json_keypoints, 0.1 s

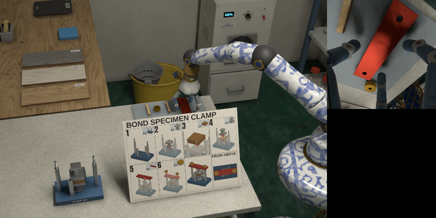R 589 -293 41, 2 0 -100, -96 -27 -2, 79, tips 0 -47 147, 41 24 147, -41 24 147. Base. Camera 592 1318 1362, 5 -77 -64, -100 -8 2
{"arm": {"points": [586.4, -292.1, 161.3, 636.0, -279.0, 42.2, 541.3, -306.1, 40.5], "thumb": [0.0, -47.5, 146.8], "index": [40.9, 23.7, 146.7], "middle": [-40.6, 23.8, 146.9]}, "base": [0.0, 0.0, 0.000]}

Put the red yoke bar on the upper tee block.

{"arm": {"points": [586.3, -292.2, 147.1, 636.4, -279.1, 28.0, 541.2, -306.4, 26.2], "thumb": [0.0, -47.6, 146.8], "index": [41.2, 23.9, 146.7], "middle": [-40.8, 24.1, 147.0]}, "base": [0.0, -0.1, 0.000]}
